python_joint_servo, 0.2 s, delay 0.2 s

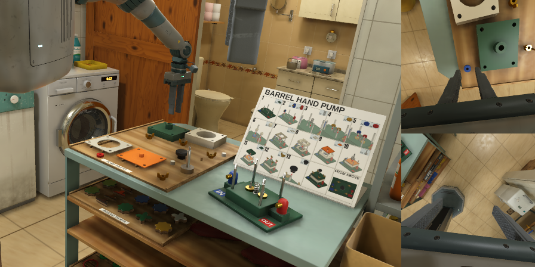R joints 125 58 -98 126 -62 97 -112, 435 -288 497, 0 0 -100, 0 -100 0, 128. L joints 60 89 -107 54 -57 54 -78, 276 887 83, 0 -1 -100, -52 -85 1, 36. Torso joints 903. Camera 411 -687 530, -1 95 -32, 99 5 11
right.servo_j([2.175, 1.018, -1.703, 2.192, -1.091, 1.696, -1.957])
right.gripper.move(0.128)
left.servo_j([1.043, 1.554, -1.867, 0.941, -1.002, 0.935, -1.356])
left.gripper.move(0.036)
torso.move(0.903)

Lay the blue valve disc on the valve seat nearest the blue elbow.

right.servo_j([2.174, 1.020, -1.704, 2.197, -1.092, 1.695, -1.955])
left.servo_j([1.043, 1.453, -2.070, 0.804, -0.756, 0.855, -1.498])
torso.move(0.904)
